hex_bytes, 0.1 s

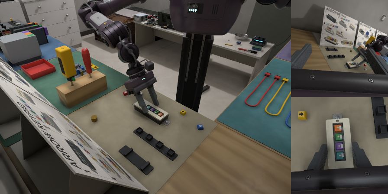R 20 466 564, 38 84 -38, -69 -1 -73, 49. L 424 228 391, -98 7 -20, -21 -39 90, 110. Camera 501, 0 60 80, 100 0 0

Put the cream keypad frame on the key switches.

7FD800807800800800AB3800800800800800800000
